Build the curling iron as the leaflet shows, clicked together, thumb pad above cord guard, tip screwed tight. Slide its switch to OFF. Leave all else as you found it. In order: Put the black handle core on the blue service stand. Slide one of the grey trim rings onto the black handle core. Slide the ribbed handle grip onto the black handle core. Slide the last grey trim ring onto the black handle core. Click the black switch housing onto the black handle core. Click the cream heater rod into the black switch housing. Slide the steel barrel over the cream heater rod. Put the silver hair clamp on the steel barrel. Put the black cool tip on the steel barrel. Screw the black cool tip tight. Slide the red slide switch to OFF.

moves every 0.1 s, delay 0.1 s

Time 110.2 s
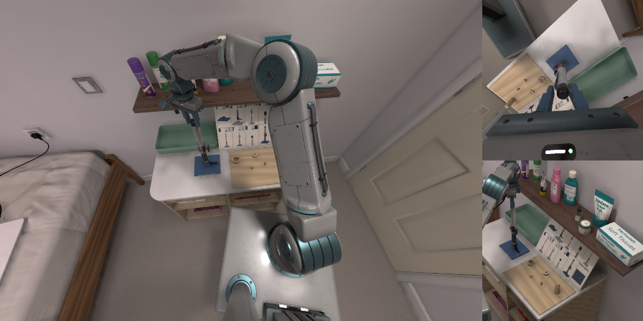C558 R453625378500600500406500534034e523544329

R500500500500452500466
R500500500500490500500
R500500499500531500500e497497496
R500500499500552500500
R501500500499556500500
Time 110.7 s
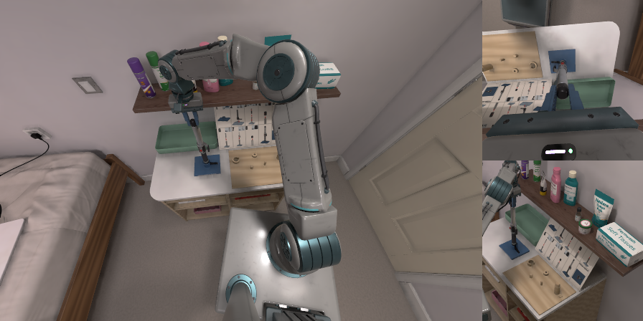C557 R453625378500600500400500496022e525546331

R500500500499556500500
R500500500500556500500
R500500499500556500500
R500500499499556500500
R500500500499556500500
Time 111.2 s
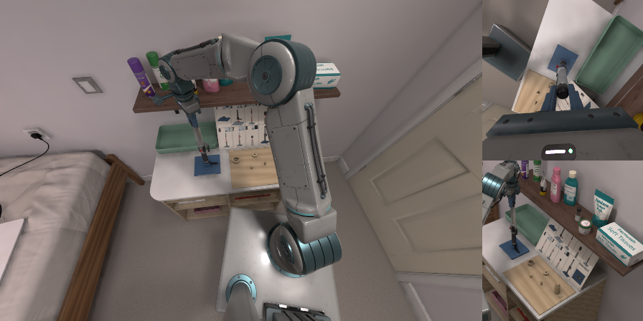C558 R453625378500600500446499584022e520542325

R500500500499556500500
R500500500499556500500
R500501499499556500500
R500501499499556500500
R500501499499556500500
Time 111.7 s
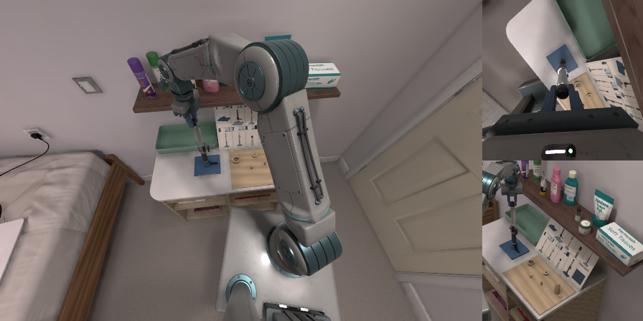C558 R453625378500600500545500589022e514540320

R500501500499556500500
R500501500499556500500
R500501499499556501500
R500501499500556501500
R500501499499556500500
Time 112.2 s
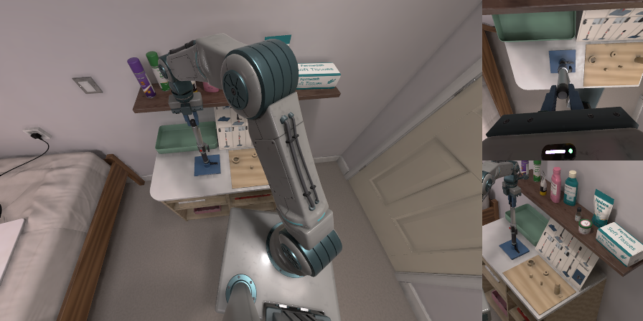C558 R453625378500600500600500506022e509539316

R500501500499556500500
R500501500500555500500
R500501500500555500500
R500501500500556500500
R500501500500556500500
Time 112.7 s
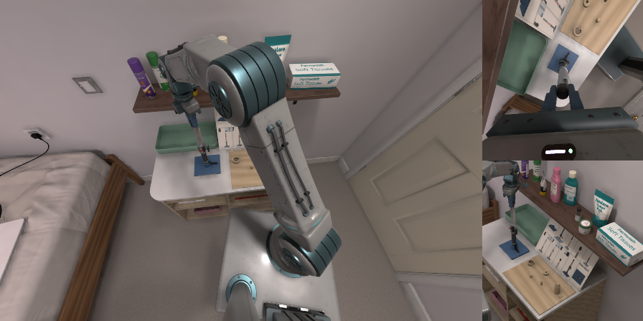C557 R453625378500600500557500418022e504539312

R501501500500556500500
R501501500500552500500
R500501500500533500500
R500501500500512500500
hold
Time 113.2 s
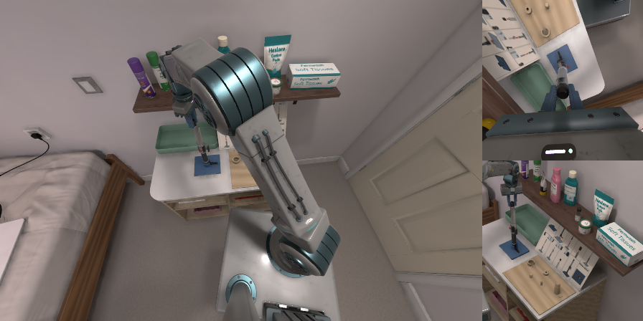C557 R453625378500600500470500405022e499540308

hold
R500501500500477500512
R500501500500454500500
R501501500500444500500
R501499500500443500500
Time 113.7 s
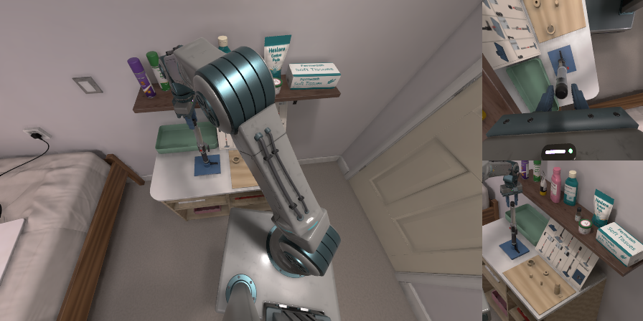C558 R453626378500600500500500400034e501540309

R500499500500444499500
R500500500500444499500
R500500500500444500500
R501499500500444500500
R501500500500444500500
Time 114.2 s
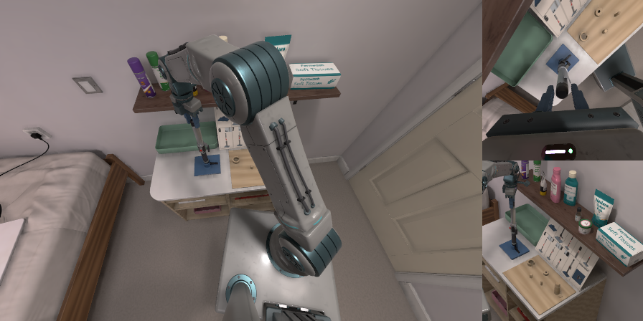C558 R453626378500600500587500450034e506539314

R500500500500444500500
R500500500500444500500
R500500500500444499500
R500500500500445499500
R500500500500445500500
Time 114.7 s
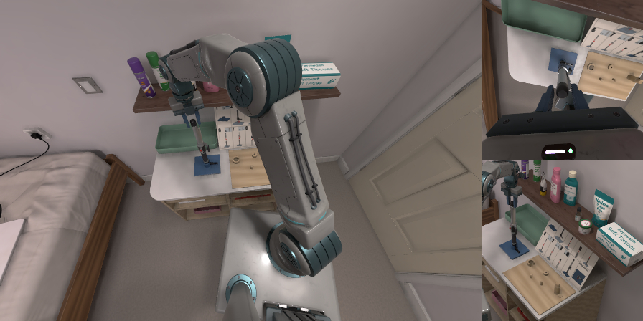C557 R453626378500600501587500549034e511540318

R501499500500444500500
R501499500500444500500
R500500500500444500500
R500501500501444500500
R500500500501444500500
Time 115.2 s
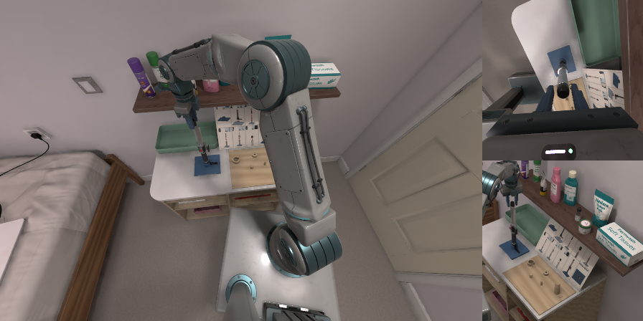C558 R453625378500600501502499600034e517541322

R500499500500445499500
R500499500500445499500
R500500500500444500500
R501500500500444500500
R500500500500444500500
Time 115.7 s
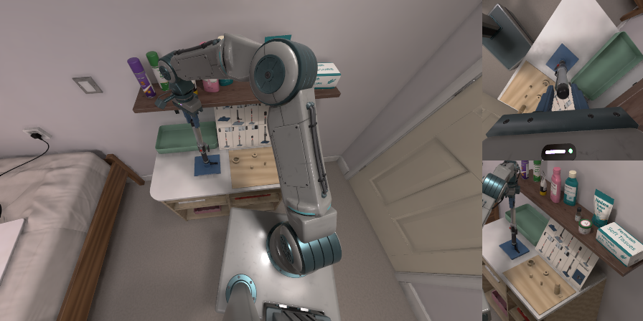C558 R453625378500600501415499553034e522543328

R500501500501444500500
R500500500501452500466
R500500500500488500500
R500500500500528500500
R500500500500548500500
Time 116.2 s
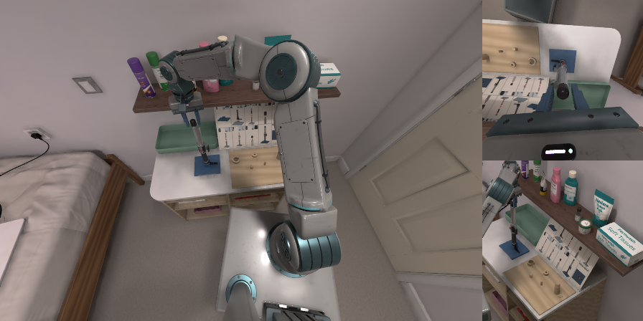C558 R453626378499600501402500478034e526546332

R500499499500551501500
R500500500500551501500
R500500500499551500500
R500500500499551500500
R500500500500551501500
